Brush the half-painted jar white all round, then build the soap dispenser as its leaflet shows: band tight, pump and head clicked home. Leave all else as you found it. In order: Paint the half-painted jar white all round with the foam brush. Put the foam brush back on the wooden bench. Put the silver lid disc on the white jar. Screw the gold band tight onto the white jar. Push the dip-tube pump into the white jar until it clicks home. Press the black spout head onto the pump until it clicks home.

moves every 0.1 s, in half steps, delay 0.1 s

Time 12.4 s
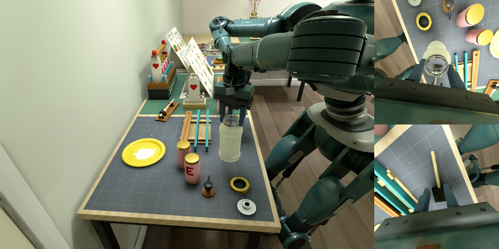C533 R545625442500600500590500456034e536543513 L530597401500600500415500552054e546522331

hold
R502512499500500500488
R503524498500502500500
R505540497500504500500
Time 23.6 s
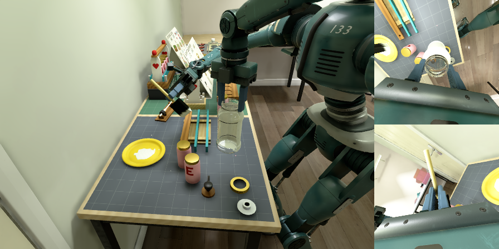C533 R482578417452507412446577535009e554567526 L526574388500600500575500434054e563491329

R539494500472516481500
R538500498472518481500
R537508496472518481500
R537516496475520481500
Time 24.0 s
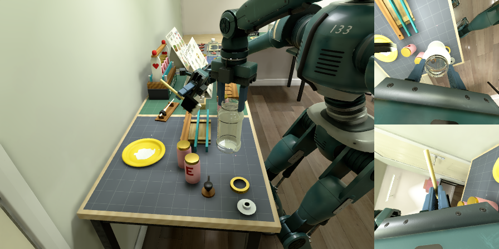C533 R491578417440497420465591523009e563577526 L526574388500600500575500434054e563491329

R535526495475520481500e561584472
R534534493475522481500e572594460
R535548490476522480500e581594448
R534558486479522480500
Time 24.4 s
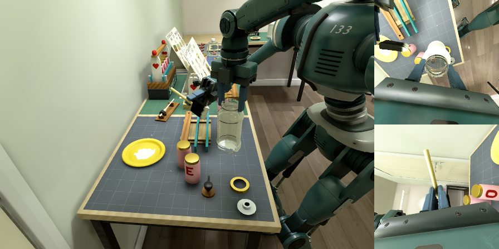C533 R498586416428494431482598511009e577595519 L526574388500600500575500434054e563491329

R534572479480522482500
R531582474483520483500
R526570477488516486500
R516548484491510491500
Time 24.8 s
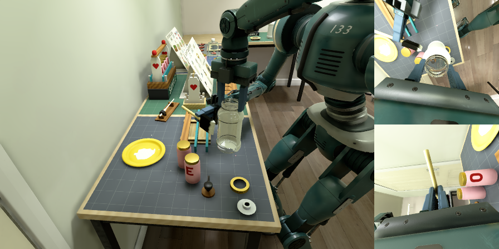C533 R504601412418496442493600502009e598610501 L526574388500600500575500434054e563491329

R507522493 L500498500
R502508496
hold
hold
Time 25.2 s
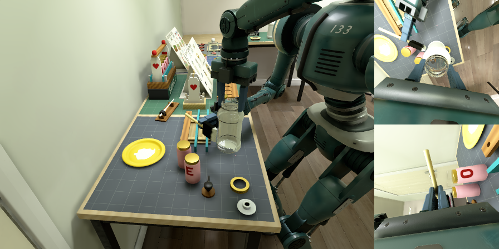C533 R504603411418496443494600501009e602612497 L526574388500600500575500434054e563491329

hold
R502500499
R505498497500502500500
R507498495500502497500
R508498494
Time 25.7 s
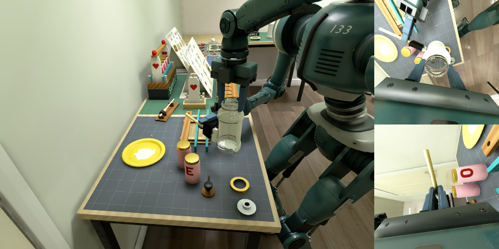C533 R505603410417497444496600501009e602612497 L526574388500600500575500434054e563491329

R508500497
R509500496502502499500
hold
L498498501500500500500
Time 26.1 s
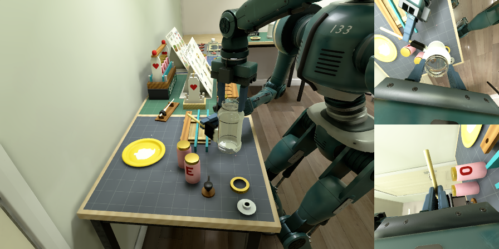C533 R506603410417498445496600502009e602612496 L526574387501600499575499434054e563491329

hold
hold
hold
R502500499 L501498502502526503500
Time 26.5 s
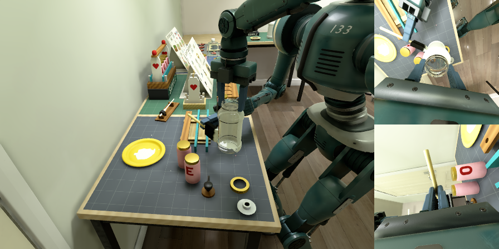C533 R506603410417498445496600502009e602612496 L526574387501600499574498433054e563491329

L500498503502554503500
L500498503504566502500
R500500500 L498498504502566503500
L498498504502564503500
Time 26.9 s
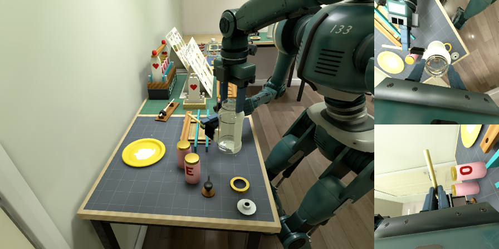C533 R506603410417498444496600502009e602612497 L526574387500600499537499407054e561495327

L499498506504564502500
L498498504503564500500
R499500498 L498498504503566500500
L498498504502566503500e498512490
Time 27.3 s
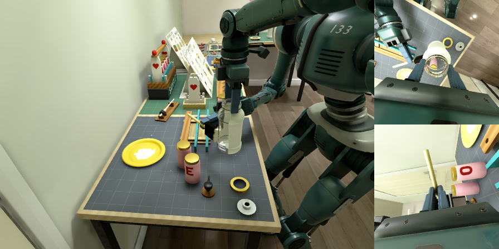C533 R506603410417498445496600502009e602612496 L526574388500600499491499400054e559499325

L500496503502566503500
L501496504504564502500
L500498503503564500500
R500500500 L500498503501564502500
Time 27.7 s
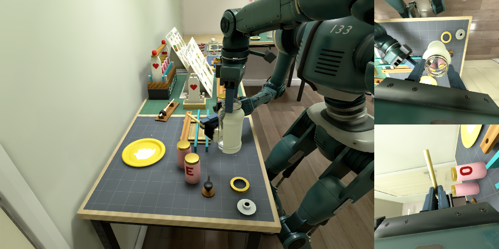C533 R506603410417498444496600502009e602612497 L526574388500600499447499415054e558502323

L500498503501564502500
L501498502501564502500e499512491
L501498502501564502500
L500498500501564502500
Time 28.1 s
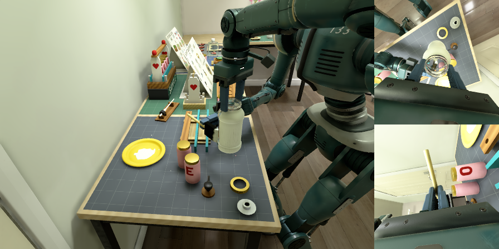C533 R506603410417498444496600502009e602612497 L527574388499600499415498448054e557505322

L500498503501564502500
L500498503501564502500
R500500500 L501498502501564502500e498510494
L501498502503566500500
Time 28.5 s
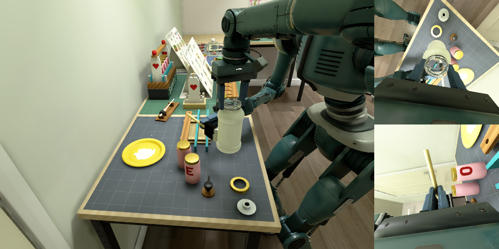C533 R506603410417498444496600502009e602612497 L527574388498600500400498491054e556508320

L500498500500564500500
L500498500500564500500
L501498502501560502500
L500500500501538502500
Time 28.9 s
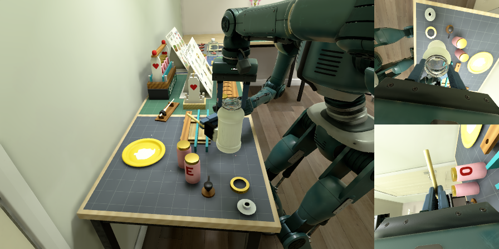C533 R506603410417498444496600502009e602612497 L527574388499600500405499531054e555511319

hold
hold
hold
R486498508
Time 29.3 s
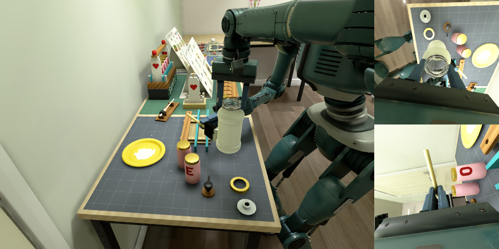C533 R506603410417498444496600502009e602612497 L527574388499600500407499537054e555511319

R474492518503498500500
R470476533517496503500
R471460542530494508500
R474452547537492511500
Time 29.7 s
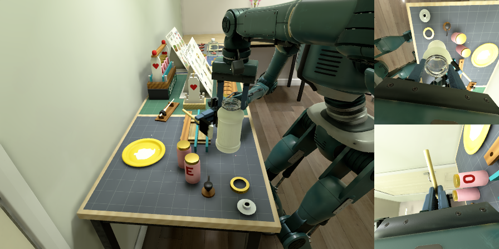C533 R499597417419503441492598516009e589606509 L527574388498600501407498536054e555511319

R476450549537490511500
R473454546537490511500
R470460541537490511500
R466472531537490511500 L500498500500502500500
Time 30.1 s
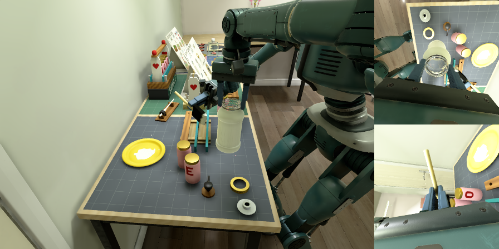C533 R495589425423512438483591537009e573585526 L527574388498600501407498536054e555511319

R461484525536490509500
R456498514534488510500
R453508503535486512500
R447520493535486512500e446454489
